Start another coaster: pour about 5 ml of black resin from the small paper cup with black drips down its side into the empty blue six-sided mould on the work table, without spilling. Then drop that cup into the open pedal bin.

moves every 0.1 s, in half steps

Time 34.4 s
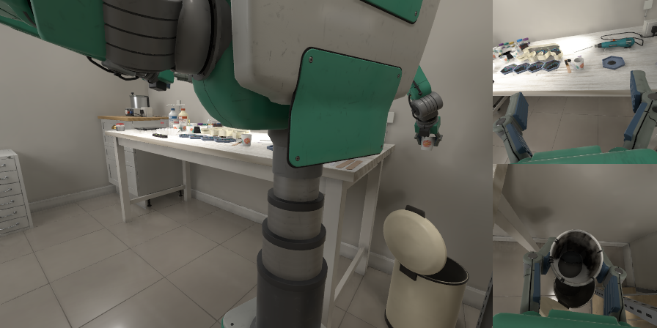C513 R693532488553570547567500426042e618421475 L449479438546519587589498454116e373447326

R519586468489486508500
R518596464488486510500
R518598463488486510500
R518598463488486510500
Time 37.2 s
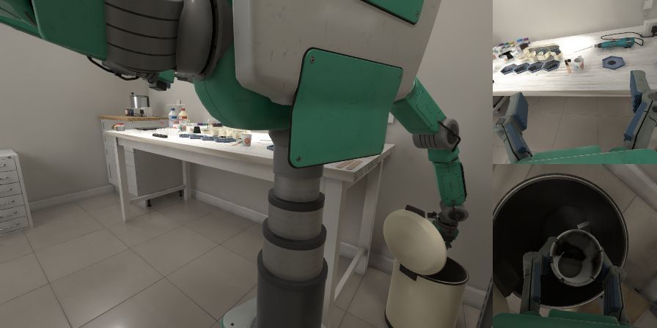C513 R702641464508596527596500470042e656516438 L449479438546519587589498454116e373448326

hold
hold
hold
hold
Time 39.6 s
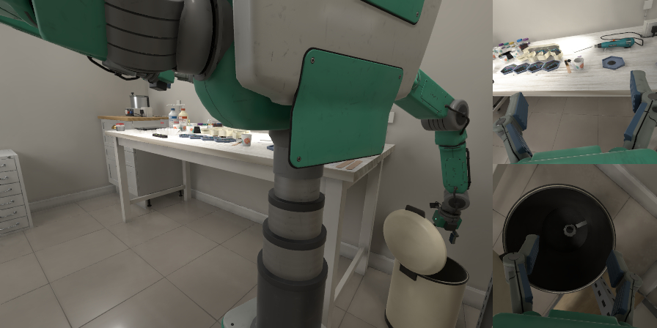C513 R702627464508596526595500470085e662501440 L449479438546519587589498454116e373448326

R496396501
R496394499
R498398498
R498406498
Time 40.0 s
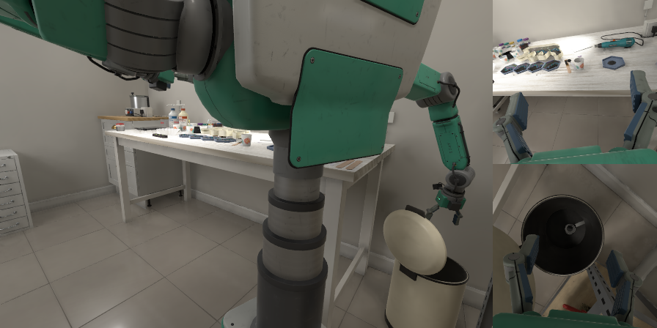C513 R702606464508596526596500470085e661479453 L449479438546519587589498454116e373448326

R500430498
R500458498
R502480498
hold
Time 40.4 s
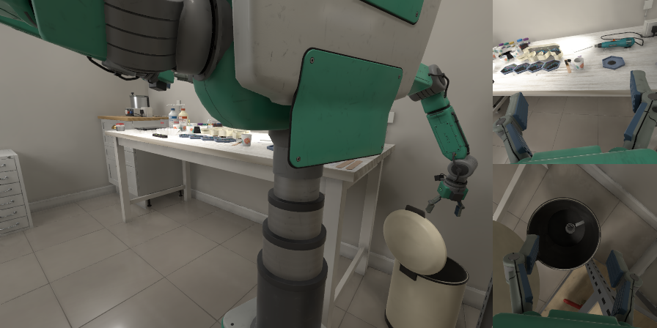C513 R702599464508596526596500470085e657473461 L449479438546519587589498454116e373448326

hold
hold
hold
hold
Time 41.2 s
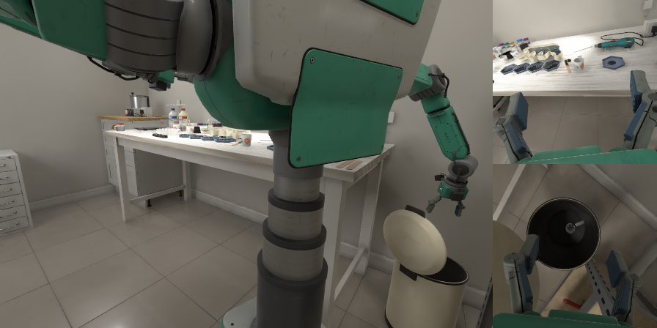C513 R702599464508596526596500470085e657473461 L449479438546519587589498454116e373448326

hold
hold
hold
hold
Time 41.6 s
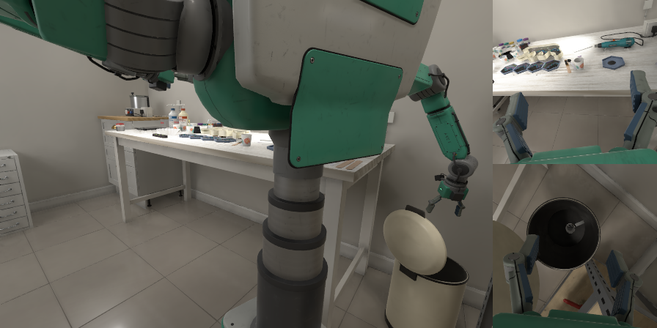C513 R702599464508596526596500470085e657473461 L449479438546519587589498454116e373448326

hold
hold
hold
hold
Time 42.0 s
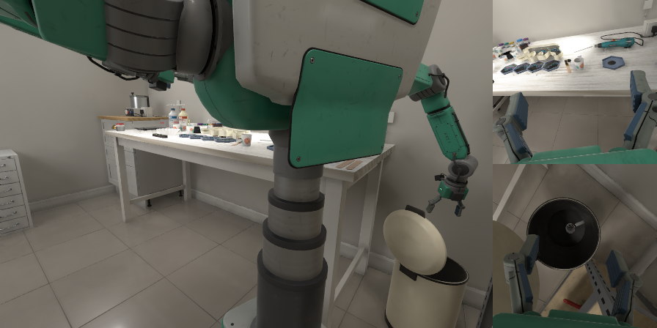C513 R702599464508596526596500470085e657473461 L449479438546519587589498454116e373448326

done
